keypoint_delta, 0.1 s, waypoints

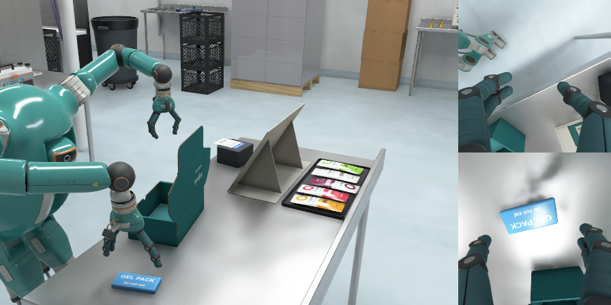R -242 710 1047, 5 99 9, -92 1 39, 126, tips 0 -75 146, 12 74 147, -12 74 147. L -247 635 1786, 0 100 -1, 85 0 52, 67, tips 0 43 146, 12 -41 147, -12 -41 147. Base. Camera 797, 0 37 93, 100 -1 0

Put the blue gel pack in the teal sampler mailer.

R506506481502502526485499475t500500499i500500500m500500500 L500500499503500503496500498t500499499i500500500m500500500 B500500500
